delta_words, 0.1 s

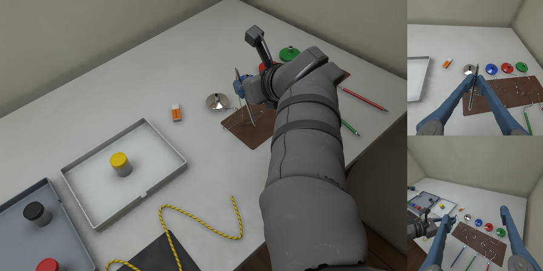R 230 231 629, -83 50 26, 30 0 95, 124. L 37 474 511, -33 64 70, 91 2 41, 6. Camera 618, -9 78 62, 99 11 0

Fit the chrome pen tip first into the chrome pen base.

L left 18 up 10 away 23 tipaway 11 ccw 1 tipleft 5 open 1
